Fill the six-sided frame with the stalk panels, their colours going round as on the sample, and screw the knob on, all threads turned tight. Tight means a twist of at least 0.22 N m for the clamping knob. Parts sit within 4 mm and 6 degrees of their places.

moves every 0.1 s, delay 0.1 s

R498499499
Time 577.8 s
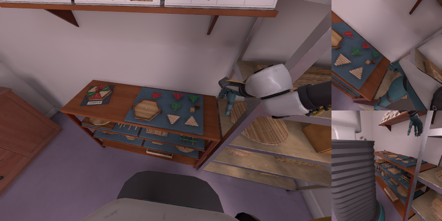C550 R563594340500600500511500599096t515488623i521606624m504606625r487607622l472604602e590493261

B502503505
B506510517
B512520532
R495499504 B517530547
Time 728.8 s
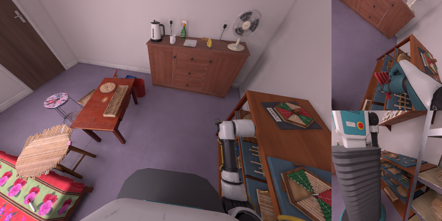C551 R587657327502598483547515587000t520527628i520541564m506536573r487607621l481534563e558634241

R499477500e500476499
R499477500e500476498
R499476500e500476499
R499476499e501476498
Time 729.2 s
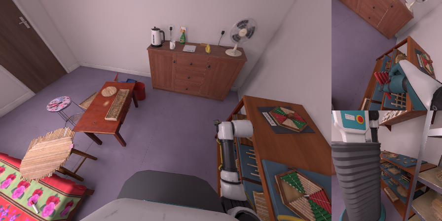C550 R587658329502598482547515587000t520527628i520541564m506536573r487607621l481534563e557634244

R499477499e501476498
R499477499e501476499
R499478500e500477499
R499481500e500478498
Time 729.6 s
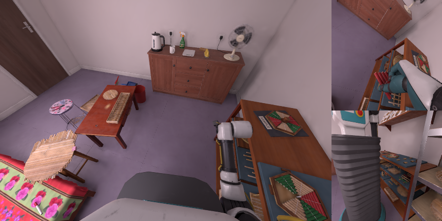C550 R587659330502598482547515587000t520527628i520541564m506536573r487607621l481534563e557634245

R499484500e500479498
R499488499e501485498
R499491500e501491499
R499495500
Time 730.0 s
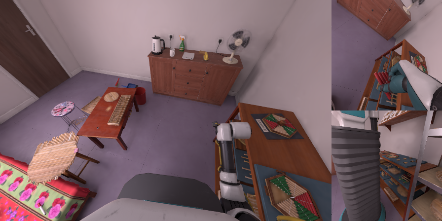C549 R587661330502598482547515587000t520527628i520541564m506536573r487607621l481534563e557634245

hold
hold
hold
hold
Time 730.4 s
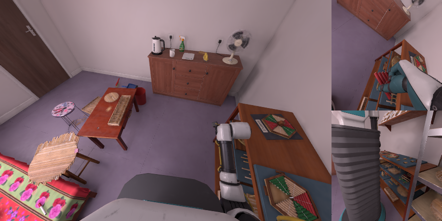C549 R587661330502598482547516587000t520527628i520541564m506536573r487607621l481534563e557634245

hold
hold
B503501494
B507502485
B513504474
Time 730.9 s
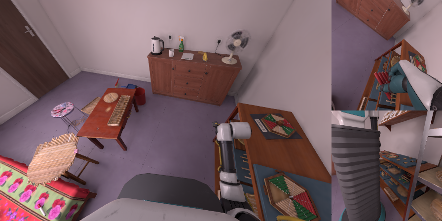C549 R587661331502598482547515587000t520527628i520541564m506536573r487607621l481534563e557634246

B518506464
B522508454
B526509446
B530510439
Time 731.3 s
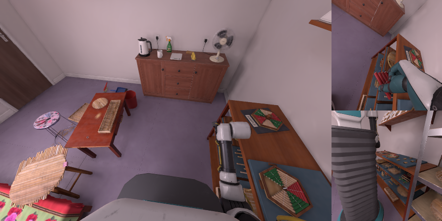C549 R587661331502598482547515587000t520527628i520541564m506536573r487607621l481534563e557634245

B534510432
B536511427
B538512422
B540512419
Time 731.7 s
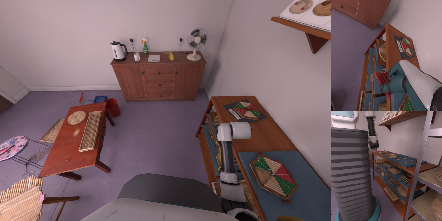C549 R588661331502598482547515587000t520527628i520541564m506536573r487607621l481534563e557634245

B541512417
B541512418
B540512419
B540512420
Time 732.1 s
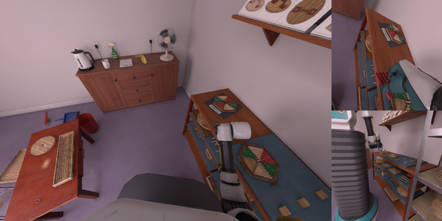C549 R588661330502598482547515587000t520527628i520541564m506536573r487607621l481534563e558634244

B537511424
B535510429
B532510434
B529509442
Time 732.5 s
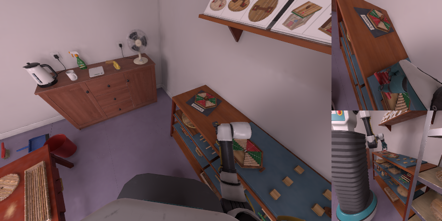C549 R588661330502598482547516587000t520527628i520541564m506536573r487607621l481534563e558634244

B525508449
B520507459
B515505468
B511504477
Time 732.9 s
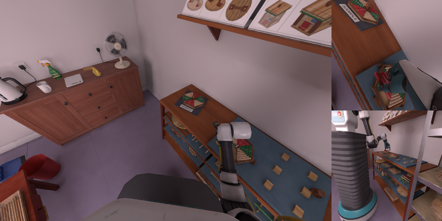C550 R588661330502598482547516587000t520527628i520541564m506536573r487607621l481534563e558634244

B506502488
hold
hold
hold
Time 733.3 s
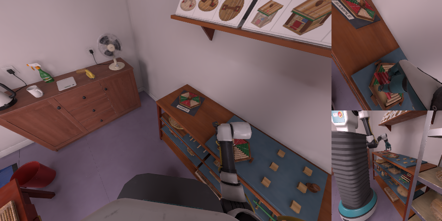C549 R588661330502598482547516587000t520527628i520541564m506536573r487607621l481534563e557634244

R501506490
R504514481
R507521473
R507522471
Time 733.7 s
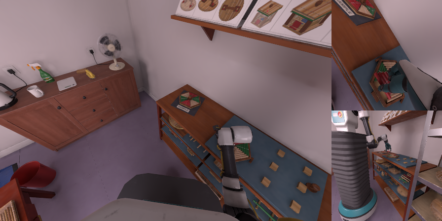C549 R589664326502598482547515587000t520527628i520541564m506536573r487607621l481534563e559635240

R507521472
R505516478501501500500
R502509487
R500503495
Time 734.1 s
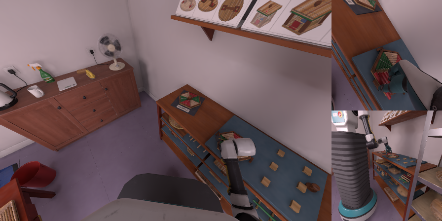C549 R592673316502598482548515587000t520527628i520541564m506536573r487607621l481534563e563634227

hold
hold
hold
hold
R498509501500499500500
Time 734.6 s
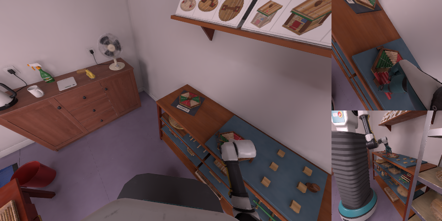C549 R592673315501598482548515587000t520527628i520541564m506536573r487607621l481534563e564634225

R496517502
R496514502500499500500
hold
R499499501
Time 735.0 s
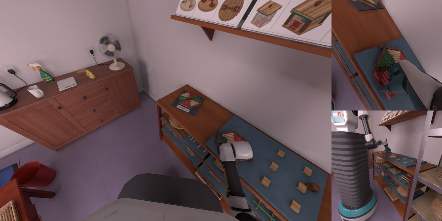C549 R591678316501598482547515587000t520527628i520541564m506536573r487607621l481534563e562634225

R499499500
hold
hold
Rt500501500r499508497
Rt501500500r498508497
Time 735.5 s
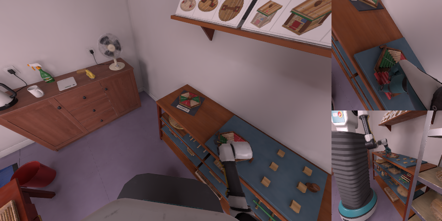C549 R591678316502598482546515587000t520527628i520541564m506536573r487607621l481534563e561634225

Rt500499500r498507497
Rt500499500r499507497
Rr500505498
Rr501503499
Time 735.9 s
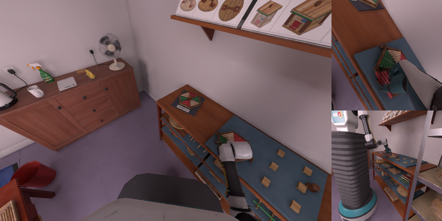C549 R591678316502598482547515587000t520526628i520541564m506536573r485617617l481534563e562634225

Rr501502499
hold
hold
R498497500503500496500
R497496500507500491500
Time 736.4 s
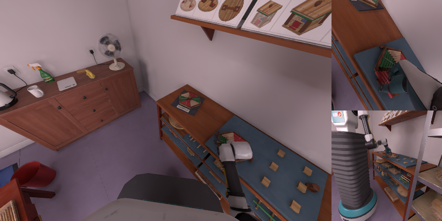C549 R591678316502598483547514587000t520526628i520541564m506536573r486620616l481534563e561634225

R498497500509500489500
R500497501508500490500
R503497503507500492500
R506498506505500493500
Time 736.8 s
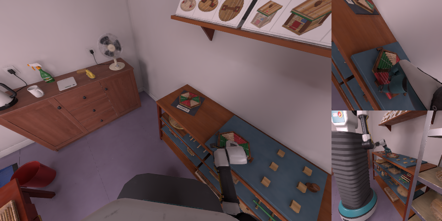C549 R592677317515599494548498588000t520526628i520541564m506536573r486620616l481534563e556635221

R507499507503500496500
R507499507
R506498506
R505499505
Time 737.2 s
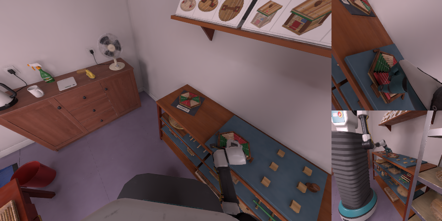C549 R595677319520598497547493588000t520526628i520541564m506536573r486620616l481534563e556635221

R504499505
R503499504
hold
R500499501
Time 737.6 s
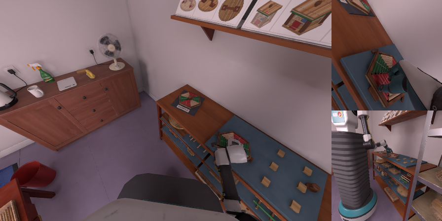C549 R596677321520598497547493588000t520526628i520541564m506536573r486620616l481534563e557635223

hold
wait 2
R501490500501499506500
R501481500502499511500
R502476500502499514500
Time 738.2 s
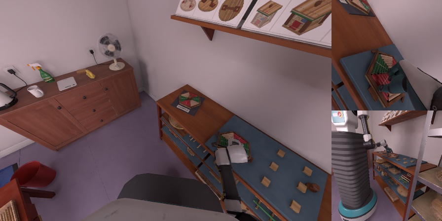C549 R597676321517599498547494588000t520526628i520541564m506536573r486620616l481534563e560634222

R501479500501500513500
R500486500500500509500
hold
hold
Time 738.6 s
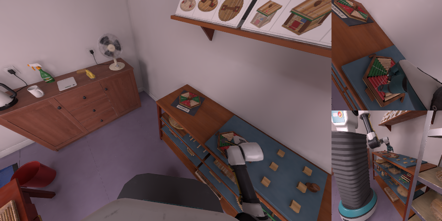C549 R597669321501600500547500588000t520526628i520541564m506536573r486620616l481534563e572630221

hold
hold
hold
R500499501
hold
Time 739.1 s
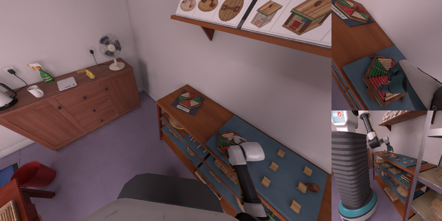C549 R597669321500600499547501588000t520526628i520541564m506536573r486620616l481534563e573630220

hold
R499499501
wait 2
Rt495496497i500495525m499512537r501451502l498504499
Rt494482497i502518554m500540550r504421474
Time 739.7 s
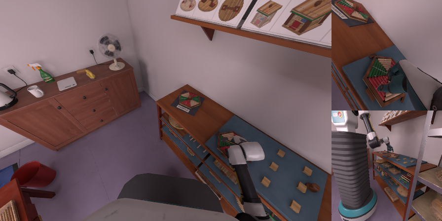C549 R597669321500600499547501588000t520526628i520541564m506536573r486620616l481534563e573630221

Rt496477497i503552558m500559545r504429450
Rt497468497i503564536m501561519l499502498
Rt499477498i502548509m501537504r501494476
Rt501485498i501523498l500501499
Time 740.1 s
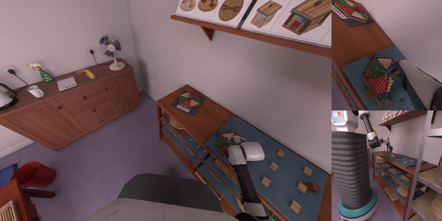C549 R597669321500600499547501588067t515504625i523583626m506589625r490540575l479538561e573630221

Rt501493499r500500498
Rr500500498
Rr500500498
R506499497500502500500t499511501i500488501m500488500r500501497
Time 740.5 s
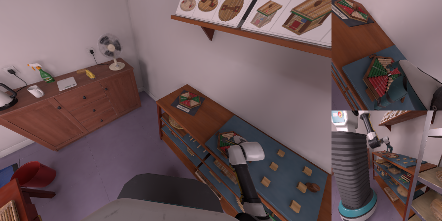C549 R597669321500600500547500588096t516488623i524605625m506606625r490539569l479539560e573630221

R518498491500507500500
R532498484500512500500t500515501i500488500m500488500
R544499478501516500500t500512500i500490500m500488500
R551499474501518499500t500512500i500489500m500488500
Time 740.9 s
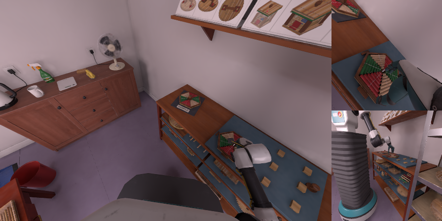C549 R606669317500600500557501582076t515502625i524592625m506593625r490540566l479539560e580626217

R553498473500520499500t500506500i500489500m500488500
R552498473500520500500t500505500i500496500m500495500
R552498474500520500500t500504500i500497500m500497500
R553498473499520500500
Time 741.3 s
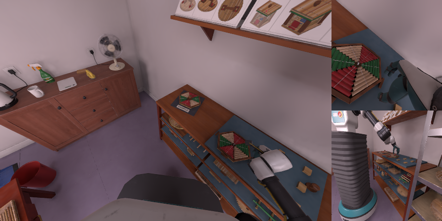C549 R627669306500600500577500564055t515511625i524581626m506581625r490540566l479539560e598611210

R553498474500519500500t500501500m500498500
R553498474500519499500t500506499i500495499m500495499r500500498l500500499
R553498473500520499500t500503500i500498500m500498500r500500499
R553497473500520500500t500501500i500501500m500501500r500500501
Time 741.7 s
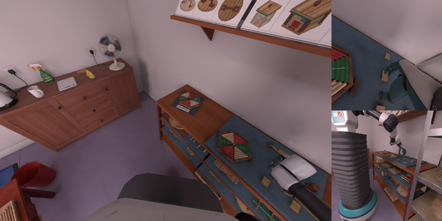C549 R649669295500600500591500541047t515515624i524577625m506577625r490540565l479539559e611592210

R553497473500520500500t500498500r500500501l500500501
R553497473499520499500t500498500
R553497473499520499500
R552498473500519499500
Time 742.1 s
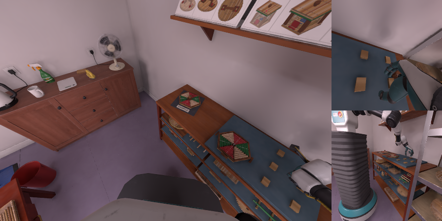C549 R674668283500600500599500511050t515515624i524580625m506579625r490540566l479539560e616584214

R551498473500519499500
R545498476500517500500
R535498481499514500500
R521499488499509499500
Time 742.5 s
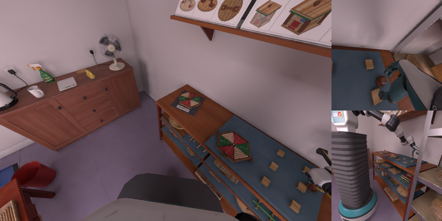C549 R692668274499600501599501488050t515514624i524580625m506579625r490540566l479539560e613592220

R508499495499504499500
hold
hold
hold
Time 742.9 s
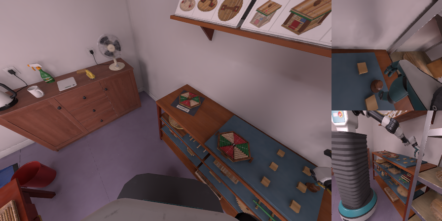C549 R695668273500600500599500484050t515514624i524580625m506579625r490540566l479539560e613594223

hold
hold
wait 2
R497496499
hold
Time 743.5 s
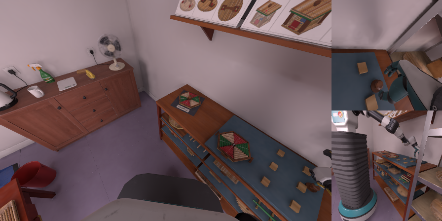C549 R695668273500600500599500484050t515514624i524580625m506579625r490540566l479539560e612595223

hold
hold
R498509499
R498520499
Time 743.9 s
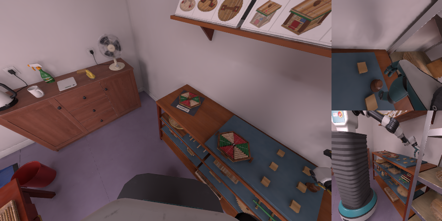C549 R695668273500600500599500484050t515514624i524580625m506579625r490540566l479539560e613594222

R497528499
R498524501
R498514500
R498504500
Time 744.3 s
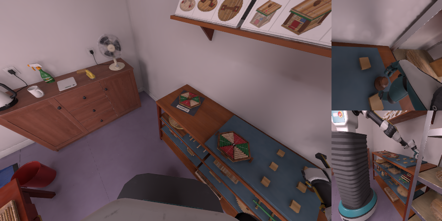C549 R694679272500600500599500484050t515514624i524580625m506579625r490540566l479539560e608603228

hold
hold
hold
Rt500505500i500495500m500495500
hold
